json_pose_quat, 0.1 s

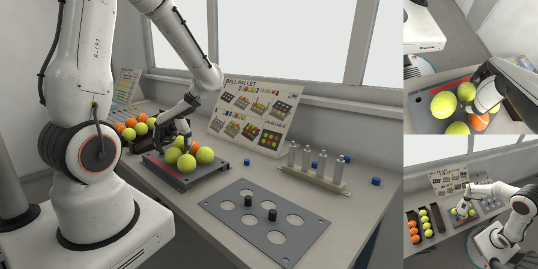R 404 144 75, 0 0 -100, -49 87 0, 44, tips 21 22 177, 21 112 178, 9 62 105, -14 57 94, -31 55 85. Base. Camera -85 -450 436, 69 63 -37, 66 -75 -4
{"arm": {"position": [0.404, 0.144, 0.075], "rotation": [0.000, -0.255, 0.967, -0.001], "gripper": 0.044, "thumb": [0.021, 0.022, 0.177], "index": [0.021, 0.112, 0.178], "middle": [0.009, 0.062, 0.105], "ring": [-0.014, 0.057, 0.094], "little": [-0.031, 0.055, 0.085]}, "base": [0.000, 0.000, 0.000]}

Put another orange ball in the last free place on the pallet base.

{"arm": {"position": [0.413, 0.164, 0.100], "rotation": [0.000, -0.242, 0.970, -0.002], "gripper": 0.047, "thumb": [0.021, 0.019, 0.177], "index": [0.021, 0.113, 0.178], "little": [-0.030, 0.055, 0.085]}}
